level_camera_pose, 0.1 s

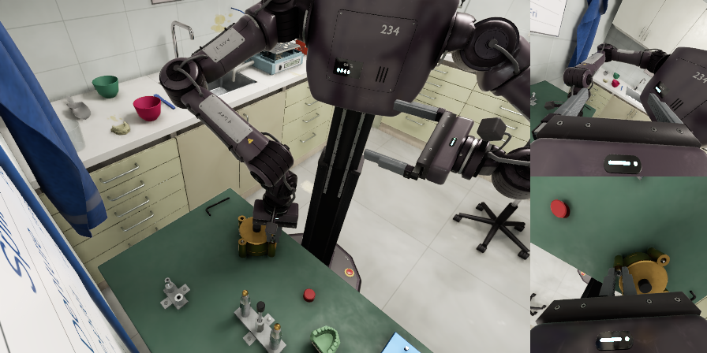R 51 669 500, 0 100 0, -100 0 9, 12. L 234 292 463, -78 7 62, 54 -44 72, 110. Camera 1631, 3 67 74, 100 -4 0
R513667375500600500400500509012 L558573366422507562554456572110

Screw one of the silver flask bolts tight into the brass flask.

R513668375500600500401500512022 L558573366422507562554457572110
